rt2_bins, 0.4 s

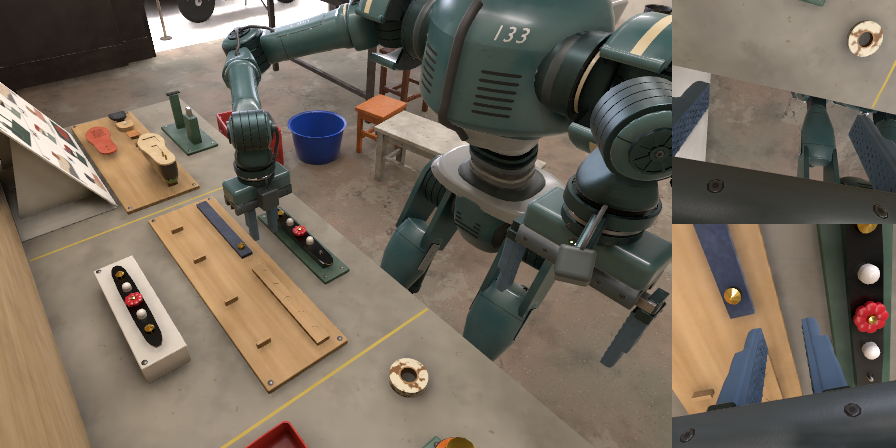R 399 -188 67, -1 -2 -100, -100 1 1, 29. L 329 314 253, 0 0 -100, 0 -100 0, 110. Base. Camera 692 412 617, -47 -61 -64, -79 61 0

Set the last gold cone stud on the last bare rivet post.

0 155 109 119 128 128 128 188 128 128 128 128 128 128 0 128 128 128
